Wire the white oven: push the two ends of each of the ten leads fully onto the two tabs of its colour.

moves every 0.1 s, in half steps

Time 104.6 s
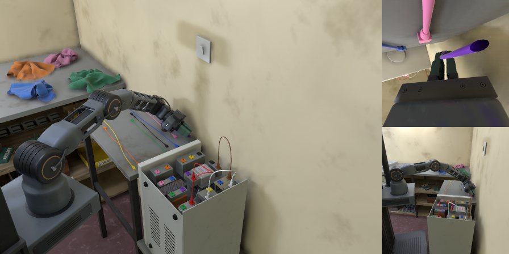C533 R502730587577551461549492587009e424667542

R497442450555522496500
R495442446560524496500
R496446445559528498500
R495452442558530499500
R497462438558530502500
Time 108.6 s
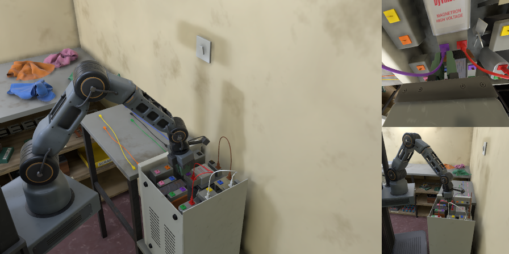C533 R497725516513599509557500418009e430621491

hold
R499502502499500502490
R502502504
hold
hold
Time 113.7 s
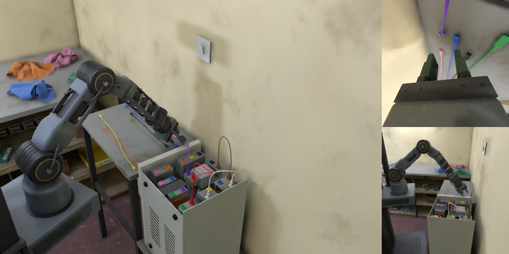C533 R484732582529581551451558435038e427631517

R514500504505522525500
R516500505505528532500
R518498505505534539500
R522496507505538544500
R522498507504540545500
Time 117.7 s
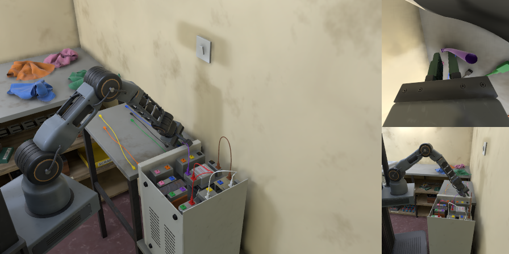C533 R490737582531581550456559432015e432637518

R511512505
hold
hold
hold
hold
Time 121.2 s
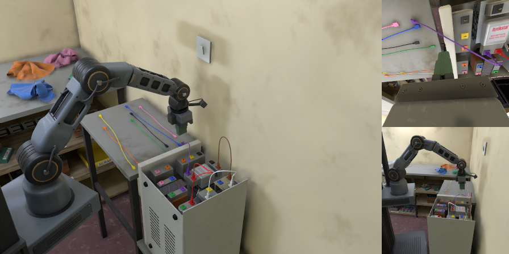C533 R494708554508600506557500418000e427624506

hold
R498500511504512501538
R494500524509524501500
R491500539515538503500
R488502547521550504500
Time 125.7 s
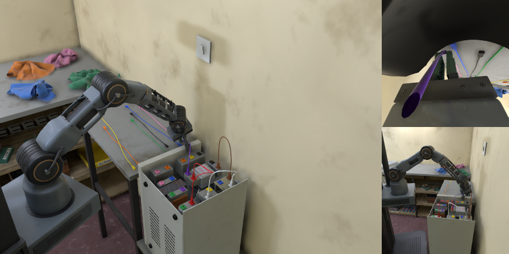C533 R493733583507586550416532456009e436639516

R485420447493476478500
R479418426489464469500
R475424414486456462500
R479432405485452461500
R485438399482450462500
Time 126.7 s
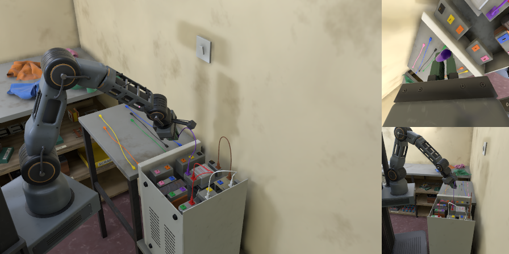C533 R487700534527588539498541409009e409609487

R505458383473452465500
R505458383471452467500
R511462385470452469500
R531478394470452469500
R547504409473458473500
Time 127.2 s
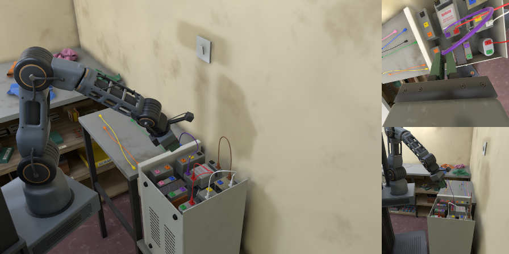C533 R489691505538587532547511412009e398606478

R540554443480474482500
R522598474
R508614491497498498500
R503606495
R501582496
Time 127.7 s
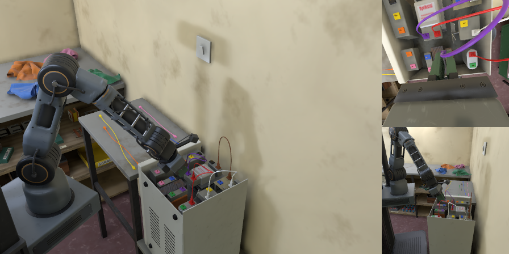C533 R496712497541587529557500418009e415610478

R498558496
R499530497
hold
hold
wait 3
R501500503
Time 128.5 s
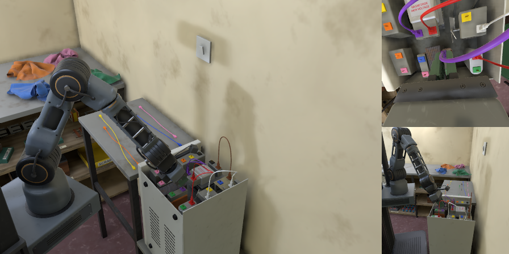C533 R496720496541586529557500418009e420613478

hold
hold
hold
R492508495499500502507
R486518488498500503500
R486522488498500503500
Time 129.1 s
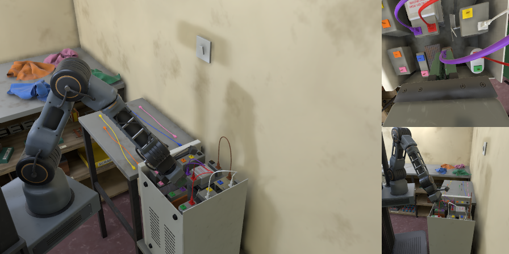C533 R494722496540587528557500418009e421613478

R489520491498500503500
R493516496
R497512498
R498508499
R499506502499500502500
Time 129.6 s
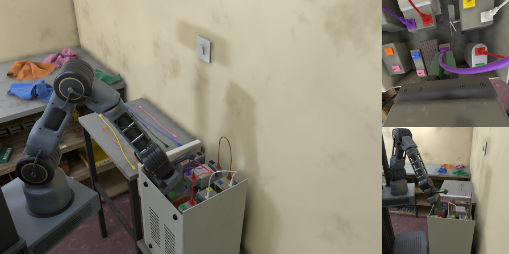C533 R493726494539588527557500418009e423614478

R497504501495500508500
R496500499489500517500
R494498498486500522500
R494498498484500525500
R494496498480498530500
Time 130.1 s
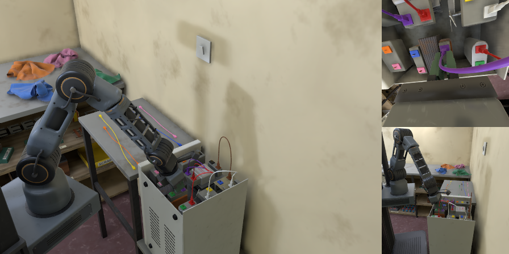C533 R492726494526595518557500418010e423615480

R497498498485500523500
hold
R498500499
hold
R498500499499500502490
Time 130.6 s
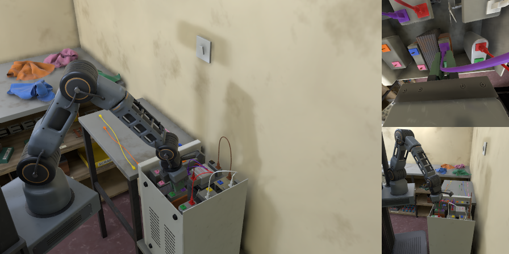C533 R492725494516598512557500418009e425616481

R500500500
R502500501
R503502502
hold
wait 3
R500502500
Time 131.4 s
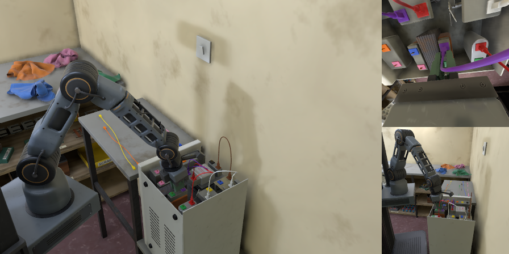C533 R492725494516598511557500418009e425616481

R497502498
hold
R497500498
hold
hold
R500508500497500505500
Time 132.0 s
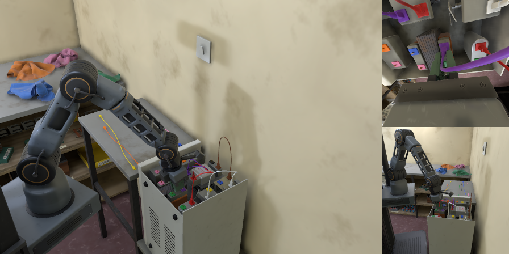C533 R492725494516598512557500418009e425616481

R502514501495500508500
R502518501493500510500
R502522501493500510500
R502526501
R500524500
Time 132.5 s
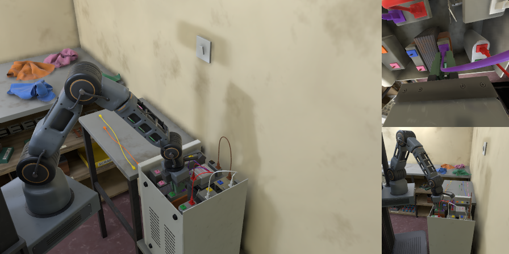C533 R492727494511599508557500418009e428618482

R500526500498500503500
hold
hold
hold
R498518499
R498512499
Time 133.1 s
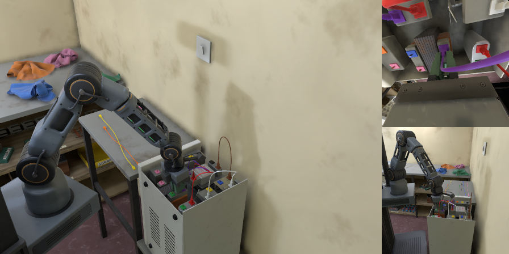C533 R492727494512599508557500418009e428618482

R498506499
R498502499498500503510
R498500499499500502509
hold
hold
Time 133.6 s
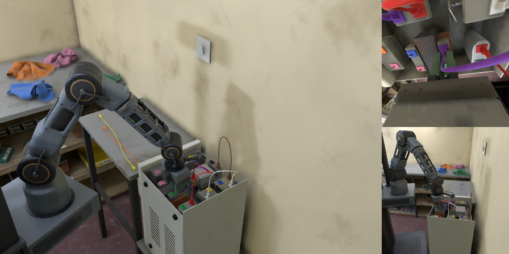C533 R492727494511599507557500418009e428618482

hold
hold
R500496500
R490478493
R481456485
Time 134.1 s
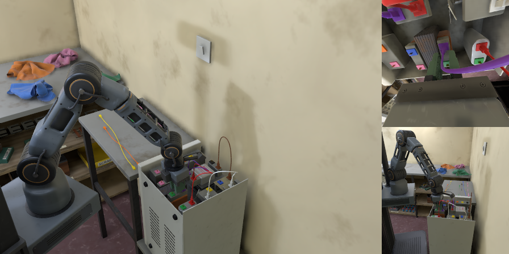C533 R491725493510599507557500418018e426617482

R478424483
R479398484
R485378490496494499500
R491370496491486496500
R497368505479474491500
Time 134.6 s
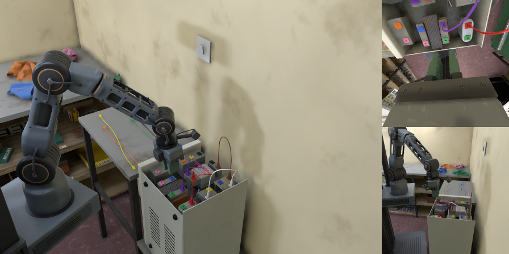C533 R486698490511599504561496421018e407608479

R497380515470460488500
R495422552463452488500
R491468590460450488500
R490504618458452491500
R487520625457454493500
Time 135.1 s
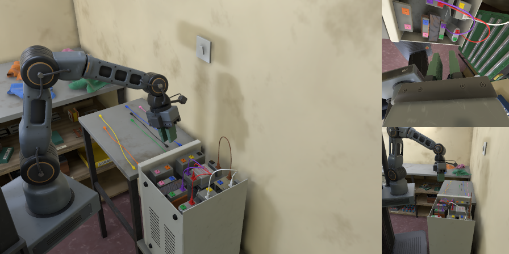C533 R484681506525595479584468457018e400606483

R488532628456456498500
R488540624455456499516
R488558614453458503500
R488572607453460505500
R490586599452462507500
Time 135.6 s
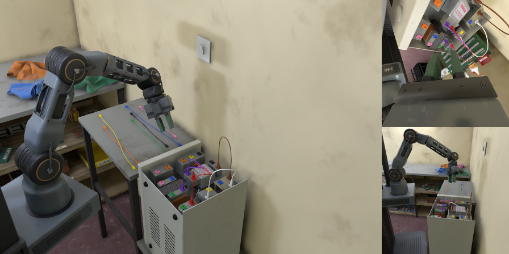C533 R481693538538580453592461508028e412616506

R490592592451464509500
R490598584452466512500
R492600578451470513500
R497600560452474514500
R501594539457476515500
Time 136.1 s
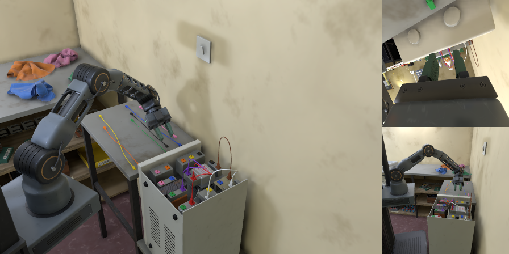C533 R479719560547559434587484547034e419642533

R507574512465482513500
R509554494476490508500
R508528491488496504500
hold
R500500500
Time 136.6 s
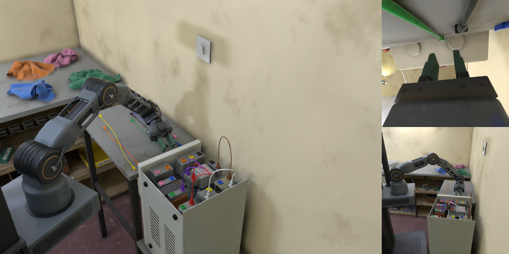C533 R481731561549548427583500556034e422656539

hold
hold
hold
R500512500502498501484
R502522501
R500526500500498500500
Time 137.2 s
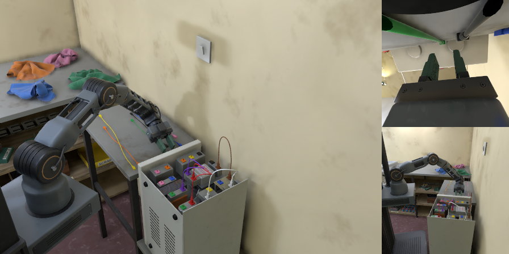C533 R481733561550549428582500557034e422657540

R500520500
R500516500
R500512500
R501508498
hold
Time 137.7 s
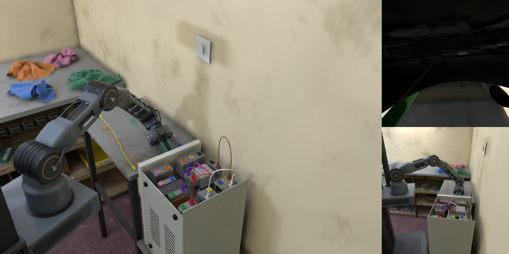C533 R481737561550549429582500557018e422659541

hold
R500500500500500500482
hold
hold
hold
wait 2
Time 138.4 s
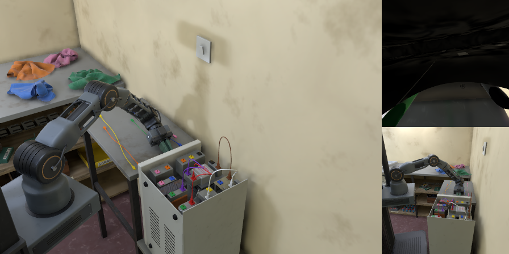C533 R481737561550549429582500557009e422659541

hold
hold
R501476498503500499500
R501450496507502497500
R501430484524508489500
R501424469543514482500
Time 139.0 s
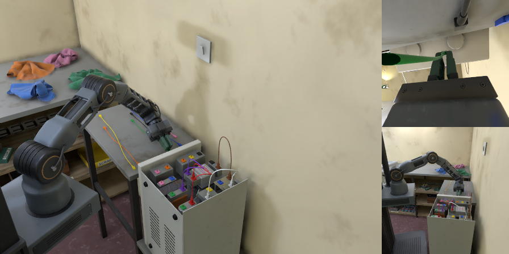C533 R481729560551552431583493555009e421650537

R502420461555518478500
R502422456557522478500
R503432447558526481500
R506444437559528483500
R508458426556528487500
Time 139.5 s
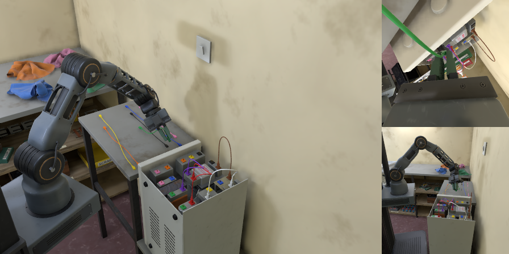C533 R482710546551573455586455523009e415623516

R509468417557530490500
R509472413558532492500
R509474413555534496500
R509474413555536500500
R511474414554536502500
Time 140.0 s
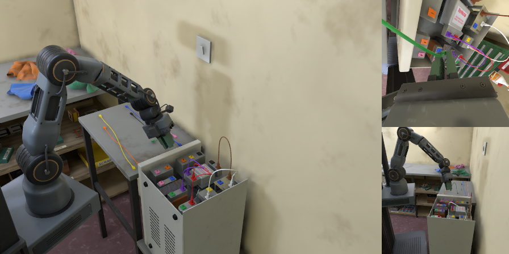C533 R484703524546587483582451472009e406609492

R509472413553538506500
R508472415553538511500
R509474413552538512500
R509480413551538514500
R507516423544534517500
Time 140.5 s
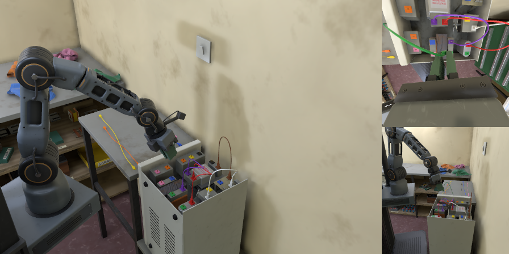C533 R486696500537592512567483428009e397606479

R508554436536528514500
R505588460521518509500
R500600481
R499586494
R499562497
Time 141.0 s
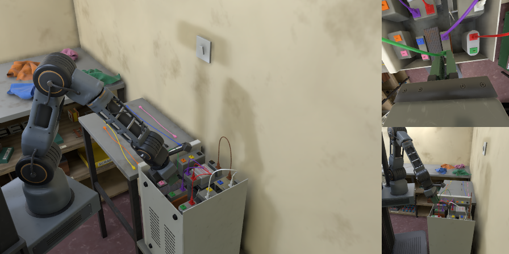C533 R487716490533591523557500418009e412609477

R498532499
hold
hold
hold
hold
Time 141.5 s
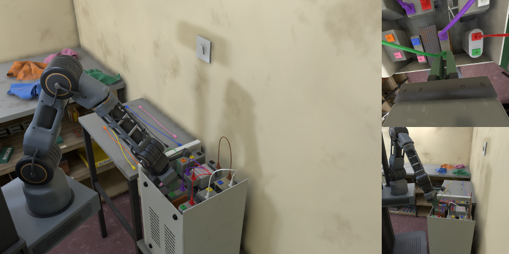C533 R487720490533591523558500418009e415611477

R493510496500500500507
R487520491
R486522488
R488520492
R493516496
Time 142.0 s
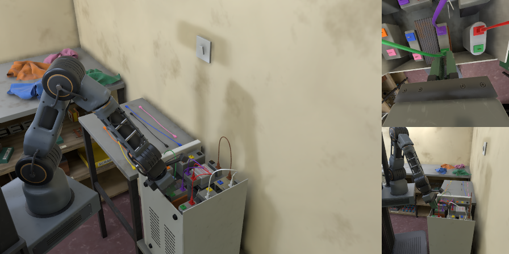C533 R484724488533591523558500418009e417611476

R497514498
R498510499
R499506502
R499502502496500509500
R496500499490500520500
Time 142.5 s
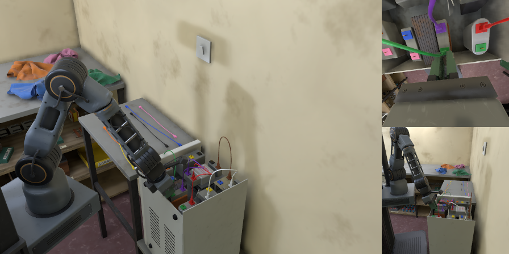C533 R484726488531592522557501418009e418612476

R494498498485500523500
R492498497480500527500
R492496497479500532500
R492496497478500533500
R494496498480498527500
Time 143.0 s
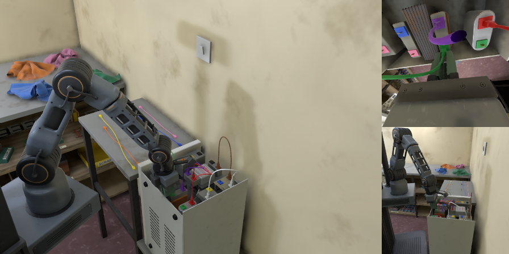C533 R483725487507600506557501418010e422614479

R496498499487498516500
hold
hold
R499500502502500501490
R502500504
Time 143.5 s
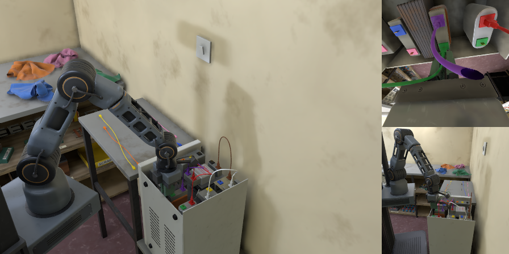C533 R483725487501600500557500418009e424615480

hold
R502500504500500500500
hold
hold
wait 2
R502508501
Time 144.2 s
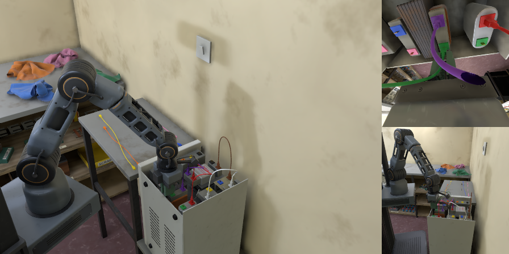C533 R483725487500600500557500418009e424615481

R502514501
R502518501
R502522501
R502524501
R501526503
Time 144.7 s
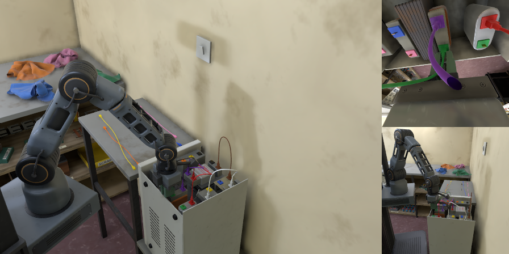C533 R483727487501600501557500418009e425616480

R501528503
hold
hold
R499518502
R500512500
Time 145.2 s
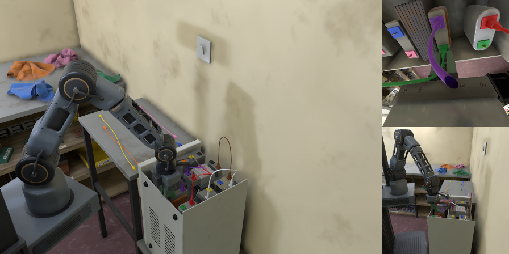C533 R483727487502600501557500418009e425616480

R500506500
R500502500498500503510
R500500500499500502509
hold
hold
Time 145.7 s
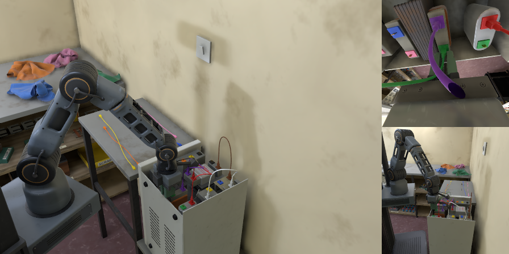C533 R483727487501600500557500418016e425616481

hold
hold
R498496499
R490480493
R482458488
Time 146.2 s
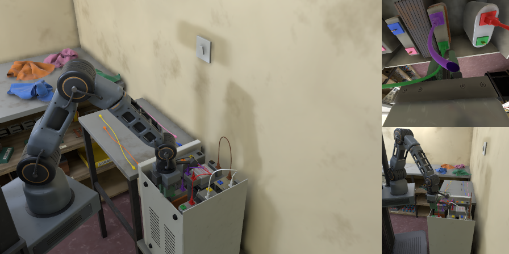C533 R482724486500600500557500418018e423615480

R477430485
R479408484
R484388487
R492376495502500501500
R497370505503500499500
